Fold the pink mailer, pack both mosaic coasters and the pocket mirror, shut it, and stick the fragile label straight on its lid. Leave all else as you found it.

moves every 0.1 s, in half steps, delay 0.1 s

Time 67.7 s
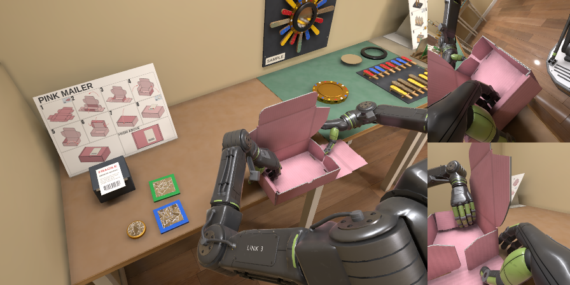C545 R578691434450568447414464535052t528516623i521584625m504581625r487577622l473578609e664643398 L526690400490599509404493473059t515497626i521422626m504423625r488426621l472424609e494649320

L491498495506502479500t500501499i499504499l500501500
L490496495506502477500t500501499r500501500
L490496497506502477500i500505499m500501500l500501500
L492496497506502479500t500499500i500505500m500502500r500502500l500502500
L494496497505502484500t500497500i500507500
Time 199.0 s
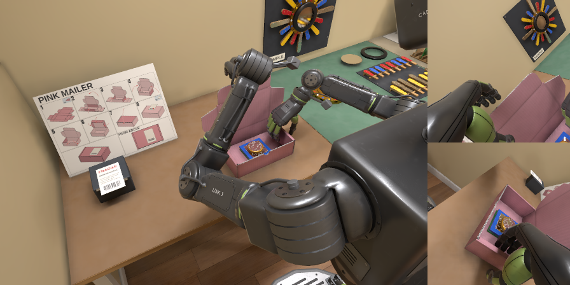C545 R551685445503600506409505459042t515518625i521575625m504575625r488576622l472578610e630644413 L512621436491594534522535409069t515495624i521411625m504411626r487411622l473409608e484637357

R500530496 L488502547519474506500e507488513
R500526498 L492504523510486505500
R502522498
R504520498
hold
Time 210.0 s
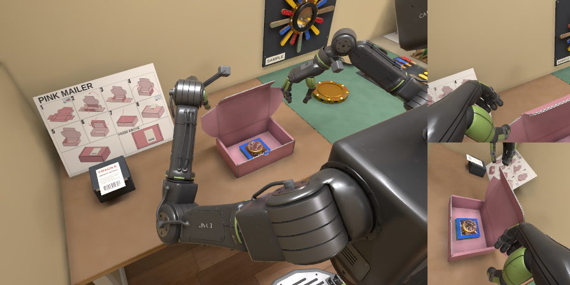C545 R561646451498600495404499529036t515522624i521572625m504572625r488573622l472575610e642635417 L479632432530589535545519413036t515478624i521428626m504427625r488427621l473425609e470643334

R504456572460572522500 L479524510478510474500
R498464572460566524500 L511532513489504485500
R496472567464560523500 L527534514
R490484549472550519500 L527526510498500500500
R478504524481534512500 L516512505
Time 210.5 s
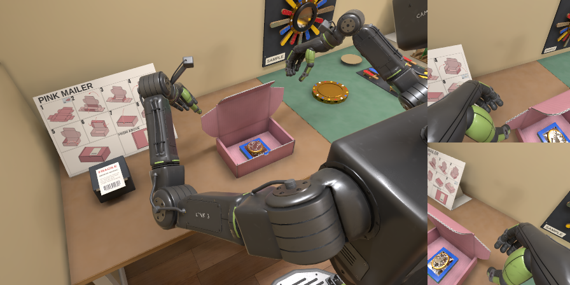C545 R560634469467590472441503581036t515522624i521572625m504572625r488573622l472575610e638632420 L475639434552584515538492408036t515478624i521428626m504427625r488427621l473425609e470638340

R470520503491518507500
R465532487496508504500
R471526485
R485512489
R498502496
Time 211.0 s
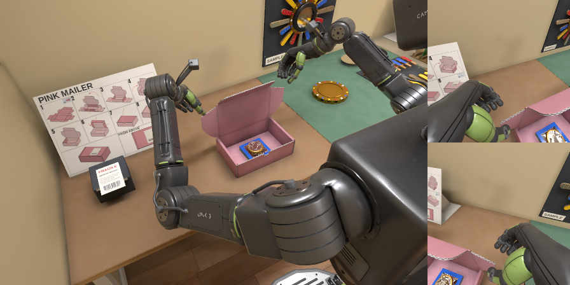C545 R552639471456584470455508589036t515522624i521572625m504572625r488573622l472575610e633636418 L477641435552584514538492408036t515478624i521428626m504427625r488427621l473425609e471639341

hold
hold
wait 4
R495508492500498500500t500504500i500496500m500495500r500495500l500496500 L512508499502502500500t500495500i500506500m500504500r500504500l500504500
R487520487 L522518500504502502500
R481532486502498500500t500504500i500496500m500495500r500495500 L528528503m500504500r500504500l500504500
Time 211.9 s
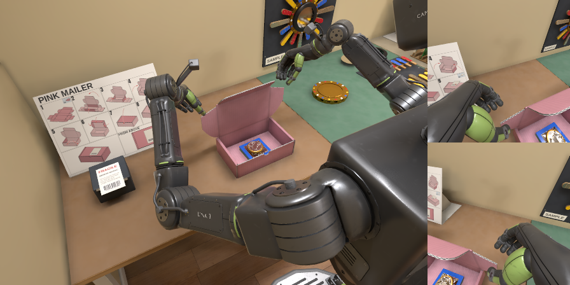C545 R551640470456584470455508589035t515522624i521572625m504572625r488572622l472574610e633636418 L478641435552584514538492408034t515478624i521429626m504428625r488428621l473426609e471640341

R479536486t500499500i500501500m500499500r500497500l500497500 L527534506t500499500m500500501r500503500l500503500
R481534488t500504500i500498500m500499500 L523534508t501493499i500505499m500502500
R485526489t500502500m500499500 L517528507t500498500i500502500m500501500
R491514493t500503500i500498500 L510514503t501490498i500505499m500504499
Rt500499500i500501500 Lt499502501i500497500m500501500
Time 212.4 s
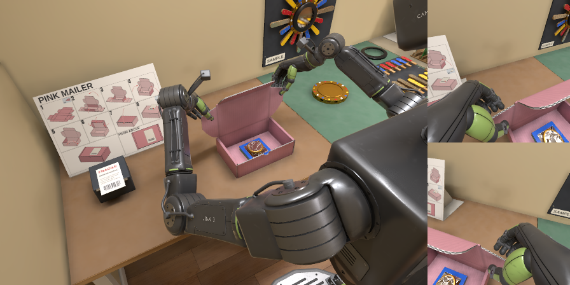C545 R546649467456585470454508588026t515527624i521567625m504567625r488567622l472570610e631641415 L484650437551584515538494408021t516470624i521436625m504432625r488433621l473431609e475644339

Rt500504500i500498500m500499500 Lm500501500
R502498498t500500501i500499500m501500500
Rt500504500i500496500m500495500r500495500l500495500 Lt500496500i500503500m500504500r500504500l500505500
Rt500504500i500496500
Rt500506500i500496500m500495500r500495500l500494499 Lm500505500r500504500l500505500
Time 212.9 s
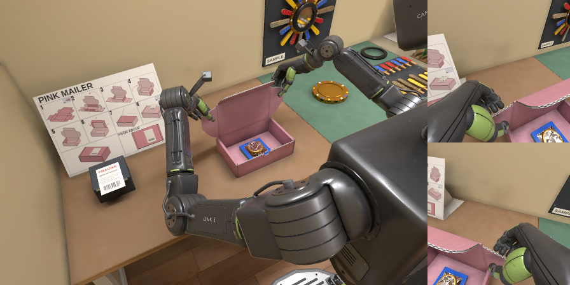C545 R546650467456585470454508588022t515529625i521566625m504565625r488566622l472569610e631641415 L484651437551584515538494408022t515471625i521434625m504434625r488433621l473431609e475645339

Ri500495500m500495500r500495500l500493499 Lt500496500i500504500m500505500r500504500l500505500
Rt500504500i500495500m500495500r500495500 Lt500497500m500505500r500504500l500505500
Rt500505500i500495500m500495500r500495500l500495500 Lt500497500i500504500m500505500r500504500l500505500
Rt500505500i500495500m500495500r500495500l500496500 Lt500496500i500504500m500505500r500504500l500505500
Rt500505500i500495500m500495500r500495500l500496500 Lt500496500i500504500m500505500r500504500l500505500
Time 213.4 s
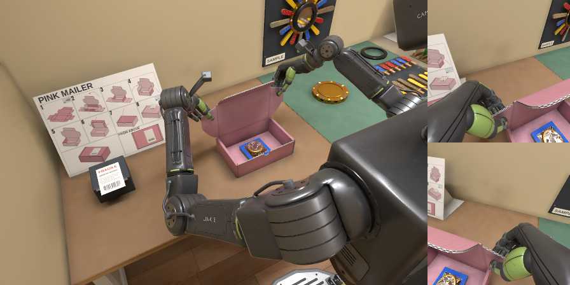C545 R546650467456585470454508588007t515536625i521558625m504557625r488558622l472559609e631641415 L484651437551584515538494408008t515464624i521441625m504442625r488440621l473440609e475645339

Rt500505500i500495500m500494500r500495500l500495500 Lt500496500i500504500m500505500r500504500l500506500
Rt500502499i500496500m500499499r500495500l500495500 Lt500501500i500504500m500504500r500504500
Rt500509497i500497499m500498499l500496500 Li500504500m500500499r500504500
Rt501516494i500495497m500497497r500498499 Lt500498499m500501499r500505500l500502500
Rt502521492i499494496m500496498r500497498 Lt500491497i500502499m500502499r500506500l500503500
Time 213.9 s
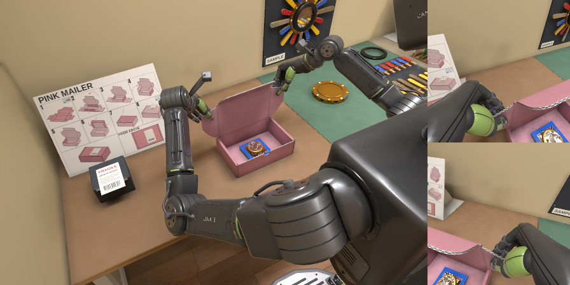C545 R546650467456585470454507588000t515538625i521553626m504554626r488552623l472552609e631641415 L484651437551584515538494408002t515463625i521446625m504447626r488446621l473447609e475645339

Rr500496498 Lt501485495i500505497m500505498
Ri499492497m501495498r501496498l500499500 Lt502481493i499508496m501506498r500502499
Rt502518493 Lt501483494i499509496r501503499
hold
Rr500497499 Lr501503499
